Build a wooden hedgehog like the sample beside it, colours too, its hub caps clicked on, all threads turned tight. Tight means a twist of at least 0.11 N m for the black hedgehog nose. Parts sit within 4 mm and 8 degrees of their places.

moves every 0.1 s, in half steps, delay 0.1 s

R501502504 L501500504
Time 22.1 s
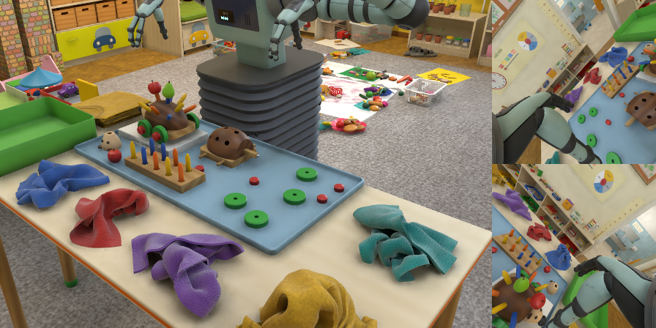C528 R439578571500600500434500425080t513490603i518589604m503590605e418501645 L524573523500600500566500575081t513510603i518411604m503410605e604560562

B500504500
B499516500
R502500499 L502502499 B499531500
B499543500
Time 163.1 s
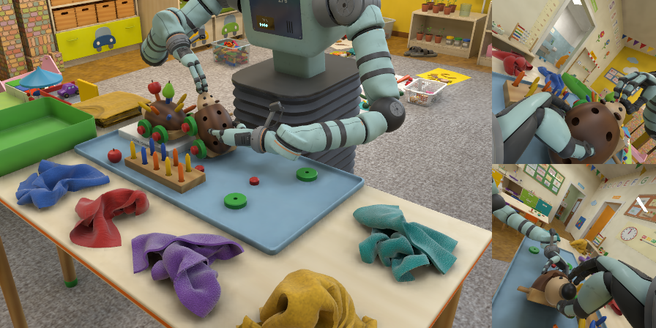C528 R471606556526595482533474409038t513514604i521565606m505565606e427607643 L485626536458510590590494543035t512495604i512433605m505462553e591620539

R504502507462412551500
R504502507462412551500e495482472
R502504506460414552500e498484469
R502502506460414552500
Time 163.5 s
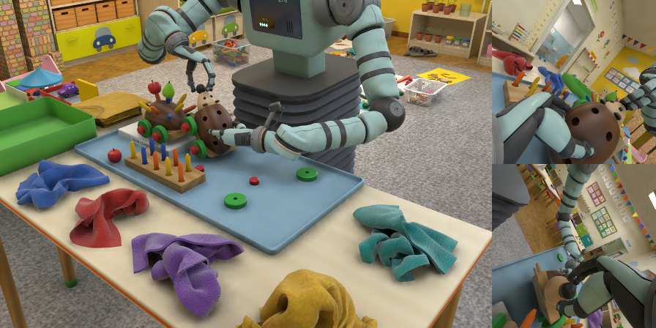C528 R471606556506593464589479459038t513514604i521565606m505565606e426605639 L485626536458510590590494543035t512495604i512433605m505462553e591620539

R500502506460412552500
R500504506462414551500e499478471
R500504506462414551500
R497504505462414551500
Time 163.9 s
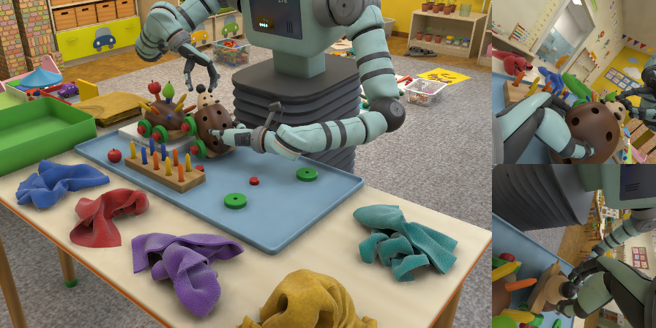C528 R471606556503580440596515525038t513514604i521565606m505565606e426601634 L485626536458510590590494543035t512495604i512433605m505462553e591620539

R497504505462414551500e500484477
R497504503460414552500
R497504503460414552500
R497504503462414551500e505500488
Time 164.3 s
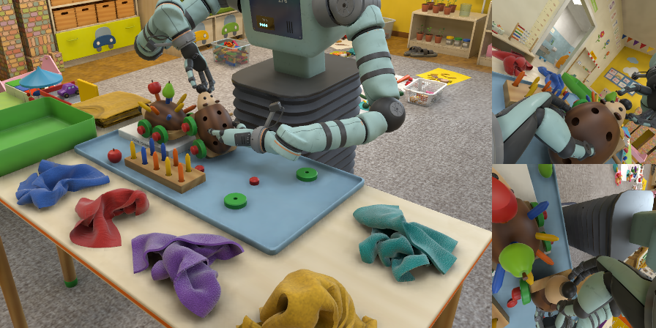C528 R471607556520564426549559564038t513514604i521565606m505565606e426598630 L485626536458510590590494543035t512495604i512433605m505462553e591620539

R496502501462414551500
R496502499460414552500
R496502499460414552500e525530502
R498502499461418549500
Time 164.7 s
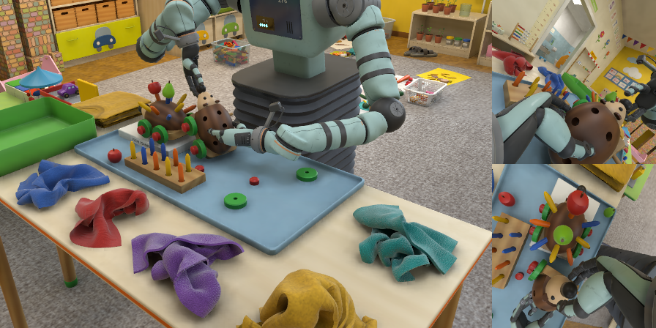C528 R471607556546555430479583551038t513514604i521565606m505565606e428601629 L485626536458510590590494543035t512495604i512433605m505462553e591620538

R500500500469432541500
R501502502479452530500e527532501
R500502500488474516500
hold
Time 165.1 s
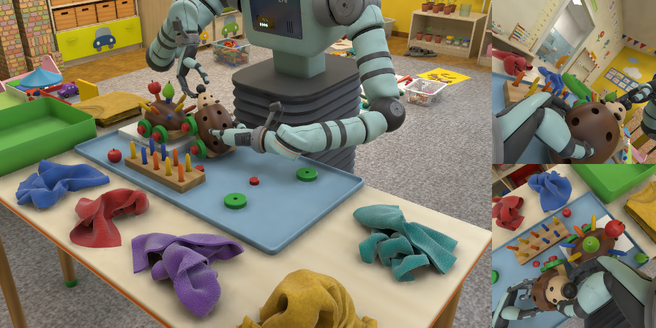C528 R471607556561558446437577510038t513514604i521565606m505565606e435609630 L485626536458510590590494543035t512495604i512433605m505462553e591620539

hold
hold
R501502504498502499500t500503500i499495499m500497499
Rt500509500i499493499m500491499
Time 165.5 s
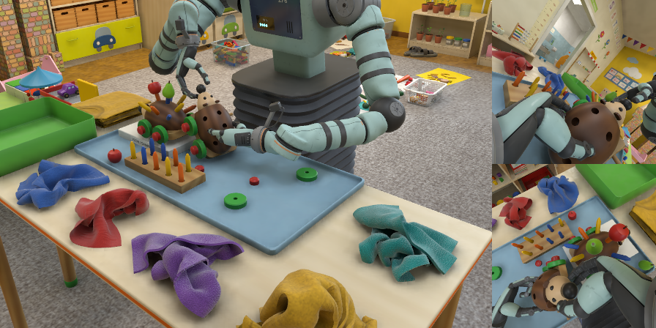C528 R471607556562558447435576506038t513514604i521565606m505565606e436610630 L485626536458510590590494543035t512495604i512433605m505462553e591620538

Rt500511500m501489500
R501502502500502500500t500504500i500495500m501496500
Rt500504500i500496500m500501500
R501502502501506498500t500499500i500496500
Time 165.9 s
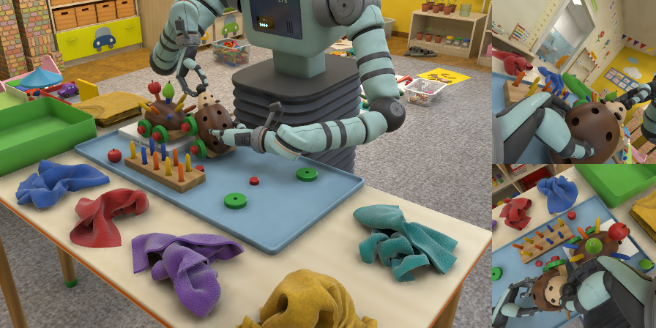C528 R471607556561557445435576507023t513522605i520557605m506557605e437611631 L485626536458510590590494543035t512495604i512433605m505462553e591620539

R501502504507518488500t500502500i500501500m500498500
R501502504515534478500t500506498i500499499m500495499
R503502505526558464500t501511497i500497499m500494499
R503502505535576454500t502511497e466454488
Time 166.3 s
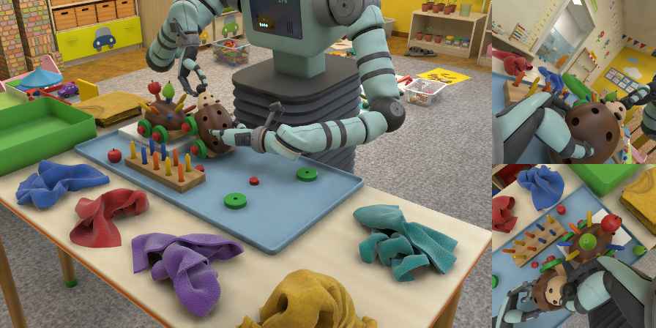C528 R471607556557555438448582525021t512522604i520556605m506557605e434608630 L485626536458510590590494543035t512495604i512433605m505462553e591620539

R503500505540584448500i499496499m500495498
R505500505540586446500
R505500503538586447500i499495499e489482499
R505498503538586447500
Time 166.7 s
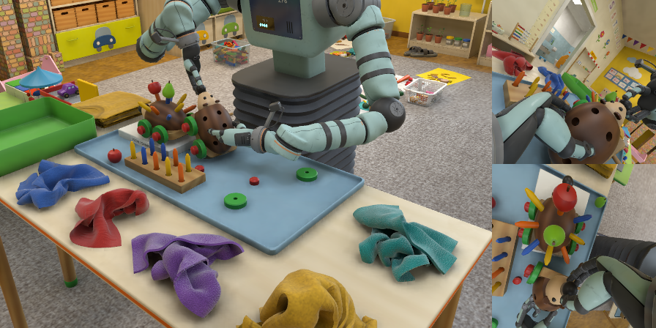C528 R471607556534557425511577563019t513524604i520556605m506556605e427600629 L485626536458510590590494543035t512495604i512433605m505462553e591620538

R507498502540586446500
R505498503540584446500e498504509
R504498501538586447500
R504498499538586449500
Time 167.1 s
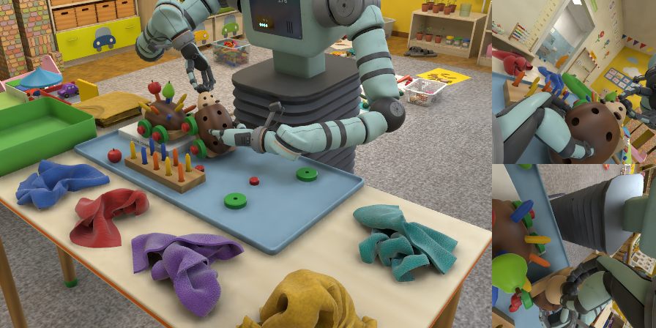C528 R471607556510570429576540551019t513524604i520556605m506556605e427600631 L485626536458510590590494543035t512495604i512433605m505462553e591620539

R502498499538584447500e503516520
R502498499538584447500
R502498499538586447500
R499498498538586449500e504520524
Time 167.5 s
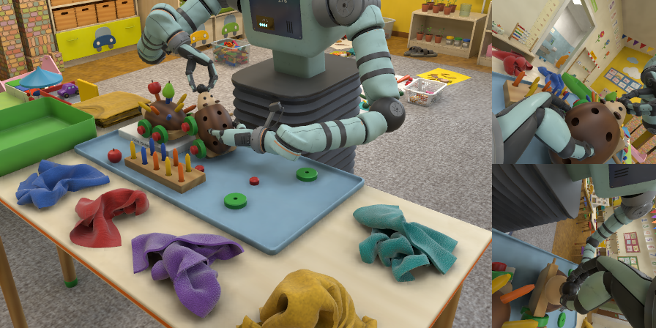C528 R471606556501586449600496496019t513524604i520556605m506556605e427603636 L485626536458510590590494543035t512495604i512433605m505462553e591620539

R499500498538586447500
R499500498538586447500
R498500499538584447500e503512520
R496502501538586447500
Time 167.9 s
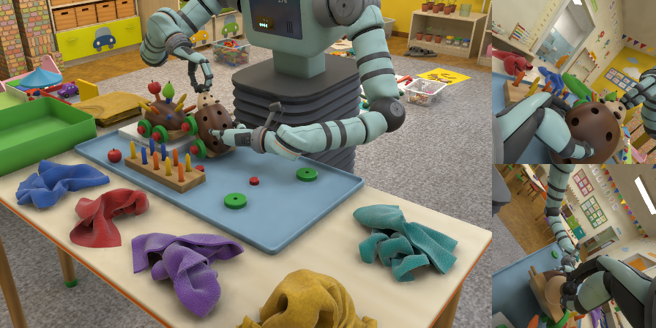C528 R471607555513595472568471432019t513524604i520556605m506556605e428607641 L485626536458510590590494543035t512495604i512433605m505462553e591620539

R496502501540586446500e506510509
R496502501540586448500
R496504501538586449500e505504497
R497504503538586447500
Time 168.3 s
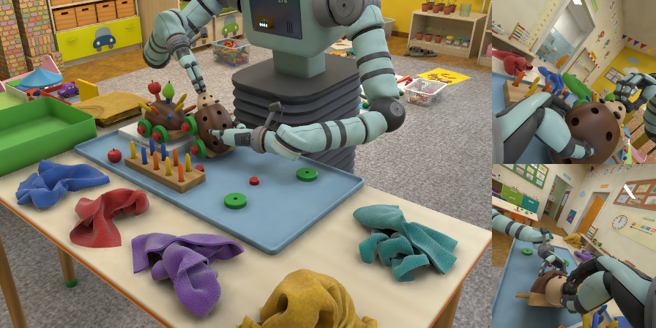C528 R471607556538591484500483402019t513524604i520556605m506556605e429610644 L485626536458510590590494543035t512495604i512433605m505462553e591620539

R499504502540586446500
R499504502540586446500e500490475
R497504505540588448500
R499504504539584451500 Lt501470495
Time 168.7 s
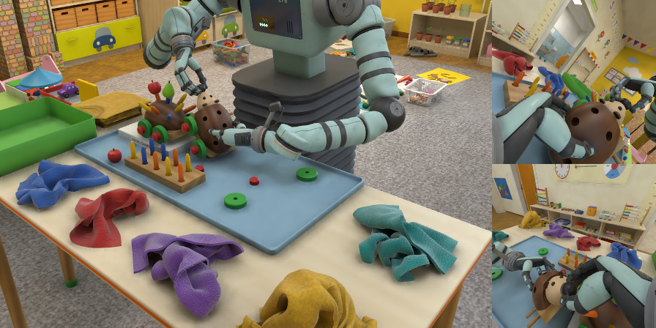C528 R471607556560576476441522423019t512523604i520556605m506556604e430609642 L485626536458510590590494543035t513495604i512433605m505462553e591620539

R499504504531568459500t503510498m499496499
R499504504521550470500e491480482
R501502502512528484500
hold
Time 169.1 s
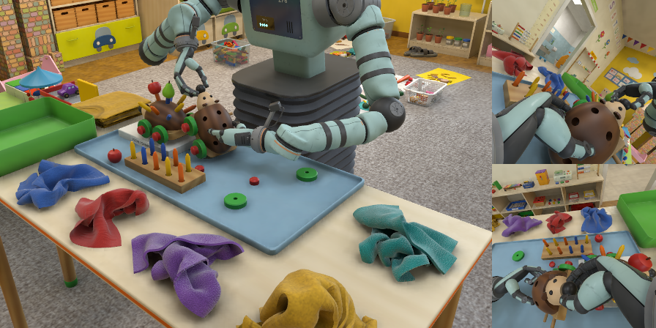C528 R471607556565565461424553462019t513523604i520555605m505555604e427605637 L485626536457510590590494543035t513495604i512433605m505462553e591620538

hold
hold
Rt501505499i500498500m500498500
R501502502498496501500t499500500i500499500m500499500
R501502502492480510500t500499500i500501500m500501500
